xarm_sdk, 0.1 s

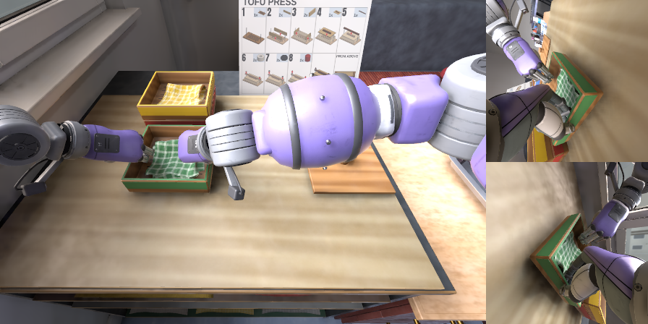R 535 81 62, 63 -19 -75, 13 98 -13, 2, tips 16 38 124, 21 55 125, 7 55 124, -10 43 55. L 538 257 60, 63 16 -76, -9 99 13, 2, tips 17 -39 124, 25 -56 125, 10 -56 125, -11 -43 56. Base. Head 0 50. Camera 196 0 437, 64 0 -77, 0 -100 0
right.set_servo_cartesian([535.2, 80.8, 62.0, -170.0, 40.0, 178.9])
right.set_gripper_position(20)
right.move_thumb(16.1, 37.8, 123.9)
right.move_index(20.8, 55.0, 125.1)
right.move_middle(6.8, 55.2, 124.4)
right.move_ring(-9.9, 42.7, 55.3)
left.set_servo_cartesian([538.5, 256.5, 60.3, 170.1, 39.7, 178.6])
left.set_gripper_position(21)
left.move_thumb(16.8, -38.7, 123.8)
left.move_index(25.0, -56.0, 124.9)
left.move_middle(9.6, -56.2, 124.7)
left.move_ring(-10.7, -42.8, 55.6)
base.move(0.0, 0.0, 0.0)
head.move(0.1, 50.0)

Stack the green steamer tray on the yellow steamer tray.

right.set_servo_cartesian([534.2, 79.8, 73.0, -170.0, 40.0, 178.8])
right.set_gripper_position(0)
right.move_thumb(19.1, 70.5, 107.1)
right.move_index(19.6, 37.2, 116.4)
right.move_middle(5.3, 42.0, 117.3)
right.move_ring(-9.9, 41.9, 55.7)
left.set_servo_cartesian([537.5, 256.6, 71.3, 169.9, 39.7, 178.5])
left.set_gripper_position(0)
left.move_thumb(20.7, -70.7, 106.8)
left.move_index(20.6, -40.2, 118.0)
left.move_middle(4.8, -40.1, 115.6)
head.move(0.0, 50.0)
